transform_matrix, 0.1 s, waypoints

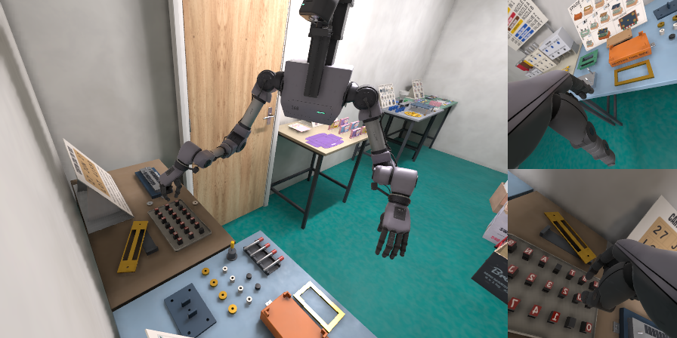R 540 -453 116, 0 1 -100, 83 -56 -1, 10, tips 15 29 124, 22 64 126, 5 43 75, -11 40 66, -27 38 59. L 487 386 198, 0 0 -100, -100 0 0, 96, tips 15 12 123, 26 -105 124, 5 -106 125, -16 -106 122, -40 -102 103. Base. Camera 1214 162 795, -81 -29 -51, -38 92 8
right matrix: 0.561 0.828 -0.003 0.540 0.828 -0.561 0.007 -0.453 0.004 -0.007 -1.000 0.116; gripper: 0.010; thumb: 0.015 0.029 0.124; index: 0.022 0.064 0.126; middle: 0.005 0.043 0.075; ring: -0.011 0.040 0.066; little: -0.027 0.038 0.059
left matrix: 0.001 -1.000 0.001 0.487 -1.000 -0.001 0.001 0.386 -0.001 -0.001 -1.000 0.198; gripper: 0.096; thumb: 0.015 0.012 0.123; index: 0.026 -0.105 0.124; middle: 0.005 -0.106 0.125; ring: -0.016 -0.106 0.122; little: -0.040 -0.102 0.103
base: 0.000 0.000 0.000

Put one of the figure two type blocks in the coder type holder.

right matrix: 0.651 0.759 0.003 0.549 0.759 -0.651 0.000 -0.443 0.002 0.003 -1.000 0.077; middle: 0.005 0.044 0.073; ring: -0.011 0.041 0.066; little: -0.027 0.037 0.060
left matrix: 0.001 -1.000 0.001 0.487 -1.000 -0.001 -0.001 0.386 0.001 -0.001 -1.000 0.198
base: -0.001 0.000 0.001
